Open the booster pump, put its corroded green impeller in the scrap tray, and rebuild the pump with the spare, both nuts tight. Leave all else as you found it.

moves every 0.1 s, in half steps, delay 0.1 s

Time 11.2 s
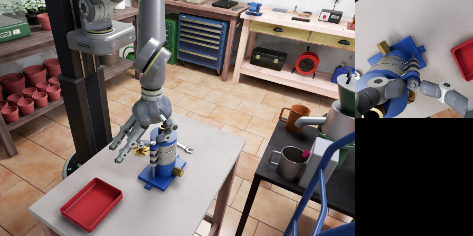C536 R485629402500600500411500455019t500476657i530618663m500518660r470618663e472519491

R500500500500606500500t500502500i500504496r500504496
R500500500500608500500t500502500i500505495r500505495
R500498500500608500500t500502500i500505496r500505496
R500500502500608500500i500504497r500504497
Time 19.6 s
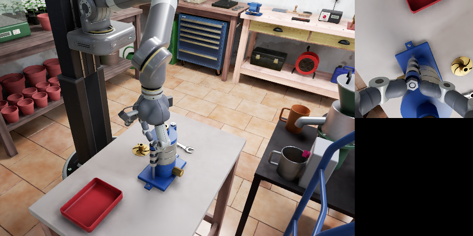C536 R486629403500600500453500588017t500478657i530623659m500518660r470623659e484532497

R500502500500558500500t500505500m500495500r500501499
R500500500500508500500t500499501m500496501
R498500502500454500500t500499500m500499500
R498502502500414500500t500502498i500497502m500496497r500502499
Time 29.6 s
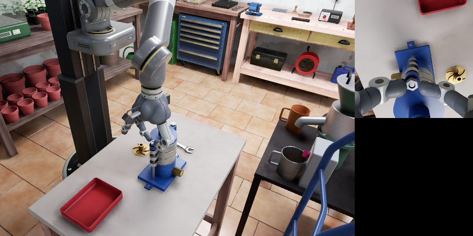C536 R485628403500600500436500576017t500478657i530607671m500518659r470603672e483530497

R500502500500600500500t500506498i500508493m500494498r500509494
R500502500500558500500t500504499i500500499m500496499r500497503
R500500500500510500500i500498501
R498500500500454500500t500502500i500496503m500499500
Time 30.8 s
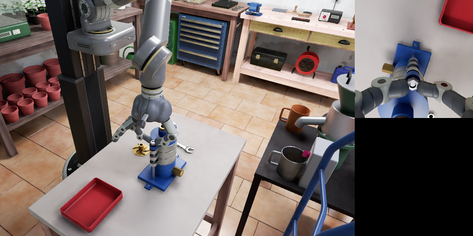C536 R485628402500600500402500519010t500481657i530615664m500514659r470616664e478524494

R498502500500400500500m500498499
R500502500500436500500t500501500m500499500
R500502500500484500500t500499500m500501500r500501500
R498502502500542500500t500497500m500502500r500501500
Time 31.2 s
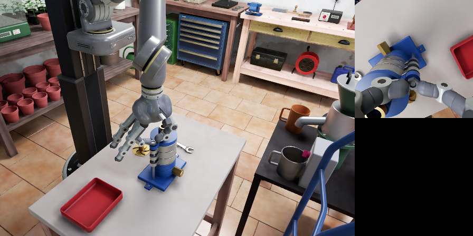C536 R486628402500600500412500453011t500481657i530615664m500515659r470615664e472519491

R498502502500588500500
R500502502500606500500
R500500500500608500500m500501500
R500500500500608500500
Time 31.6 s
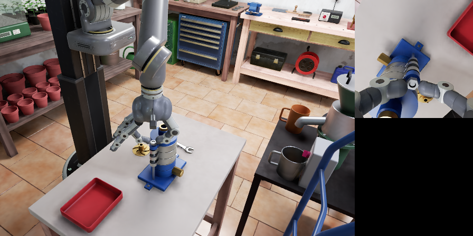C536 R485628403500600500400500504015t500479657i530615664m500516659r470616664e476522494

R500500500500608500500
R500500502500608500500e532538516
R502500502500608500500t500501501i500509493m500501501r500509493
R502500500500608502500t500503500i500507494m500498500r500507494
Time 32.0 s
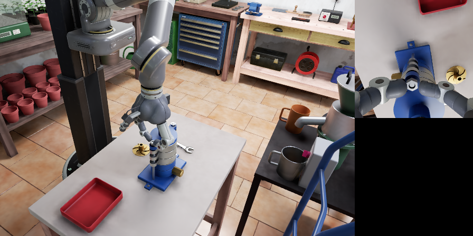C536 R485628403500600500436500577016t500478657i530615664m500517659r470616664e483529497

R500500500500598500500t500504499i500501499m500496499r500501499
R500500500500558500500i500496503r500498502
R500500502500510500500t500503499i500495504m500497499
R500500500500454500500r500503497
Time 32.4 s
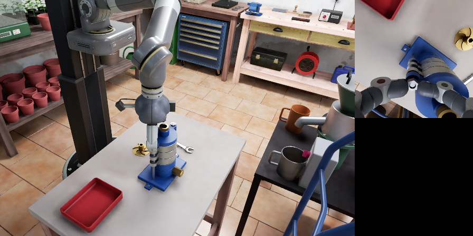C536 R486628403500600500497500600011t500480657i530619661m500515659r470617664e487536499

R498500500500412500500t500503499r500502498
R498500500500396500500m500498499
R498502500500394500500t500503499i500499501
R498502500500394500500
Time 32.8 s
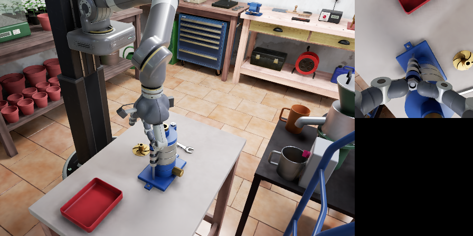C536 R486628403500600500446500584011t500480657i530616663m500514659r470616665e484530497

R500502500500394500500m500497499
R500502500500394500500t500504499i500498501r500503497
R500502502500394500500
R500502502500394500500i500498502m500496499r500503498
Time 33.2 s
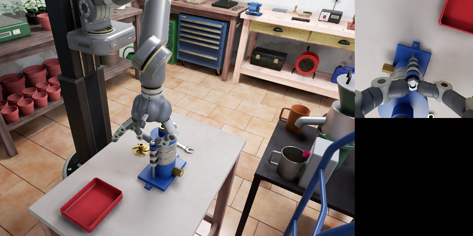C536 R485628402500600500402500519011t500481657i530615664m500514658r470615665e477523494

R498502502500402500500i500499501e476482488
R498502500500438500500t500501500i500499500m500498500r500502499
R498502500500476500500t500499500i500500499m500501500
Rt500497500m500502500r500499501
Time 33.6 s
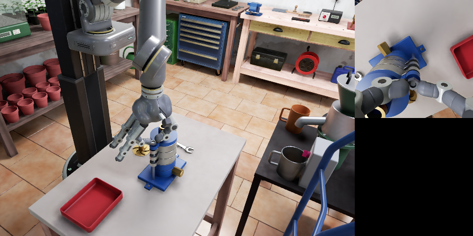C536 R486628402500600500412500453010t500481657i530613666m500515659r470616665e472519492

R498502502500500500500
Ri500501500m500502500
R500500500
R500500500500508500500t500499500
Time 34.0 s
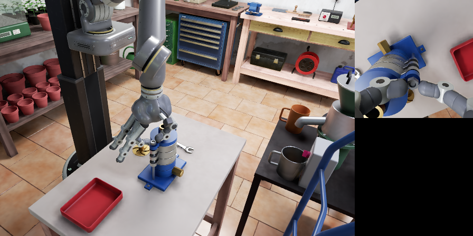C536 R485628402500600500413500451014t500479657i530614665m500516659r470615666e472519492

R500500500500546500500
R500500502500588500500i500501499r500502498
R502500502500604500500i500505496m500501500r500506495
R500500502500608500500
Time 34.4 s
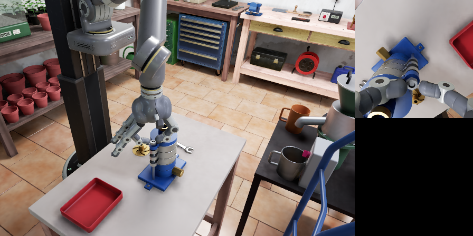C536 R485628402500600500401500484016t500478657i530615665m500517659r470614666e475521493

R500500500500608500500
R500500500500608500500
R502500500500608500500
R502500502500606500500t500500501i500505496m500501501r500508493
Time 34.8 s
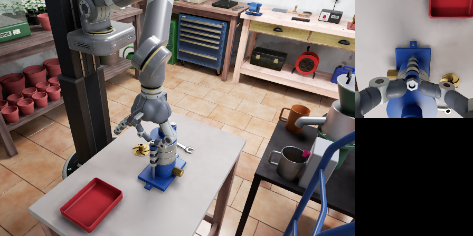C536 R485628403500600500421500562017t500478657i530619661m500518659r470617664e481527496

R500500502500606500500t500503500i500504497m500498500r500507494
R500500500500600500500t500505498i500497503m500493497r500503498
R502502500500560500500t500505498i500493506r500498502
R500502500500510500500t500503499i500495504m500497499
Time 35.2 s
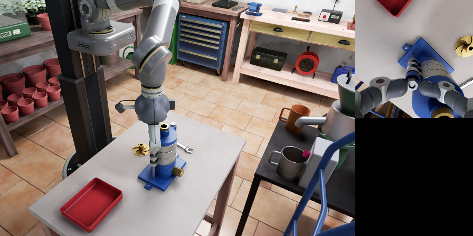C536 R486628403500600500490500599014t500480657i530623659m500516659r470621660e486535499

R498502500500454500500i500499501m500498500e494490496
R498502500500412502500t500503499i500499500m500497499
R498502500500394502500t500504499i500498501m500496499
R498502500500392500500
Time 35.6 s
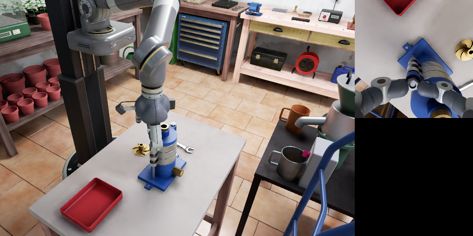C536 R486628403500600500465500594011t500481657i530618663m500515658r470617664e485533498

R498502500500394500500t500505499i500495503m500495498r500500499
R498502500500394500500i500495504m500494497
R498502500502394500500t500505498i500495504m500493497r500499500
R498502500502394500500t500506498i500496503m500492497
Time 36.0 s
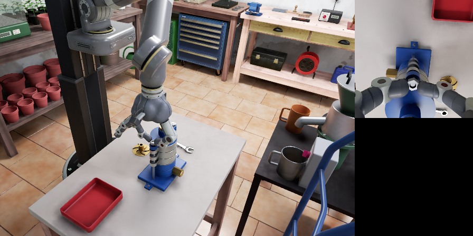C536 R486628402500600500408500539011t500481657i530613666m500515658r470614666e479525495

R498504500500394500500
R500502500500400500500t500507497m500491496r500504497
R500498502500438500500i500497501m500490495r500504497
R498494502500476500500t500508496i500497502m500488494
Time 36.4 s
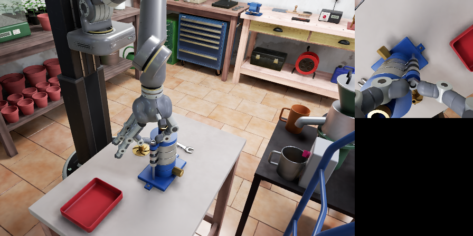C536 R486628402500600500408500461010t500481657i530609669m500515659r470610669e473519492

R498492502t500509496i500496502m500487493r500503498
Ri500496502m500487493r500502498
Rt500510495i500496502m500485492r500502499
Ri500497502m500484491
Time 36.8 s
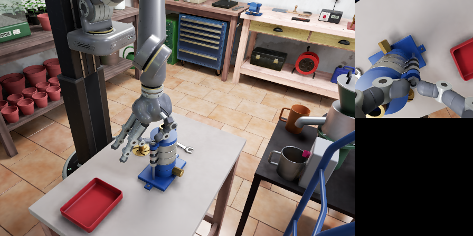C536 R486627402500600500413500451009t500482658i530604671m500514659r470611668e471518491

Rt500508496m500488493r500498501
R498500500t500503499i500500499m500496498r500498501
R498502500500508500500t500499500i500501499m500501500r500499500
R498504500500546500500t500498500m500503500r500501499
R498504502500586500500t500496500m500504500
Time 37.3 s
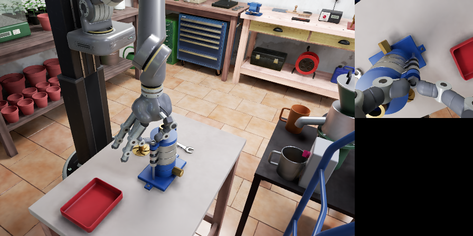C536 R485627402500600500412500453009t500482659i530602672m500514660r470610668e472518491

R500502502500604500500t500496500m500505500r500501500e536530520
R500500500500610500500
R502502502500608500500
R502500502500608500500i500502499r500500499
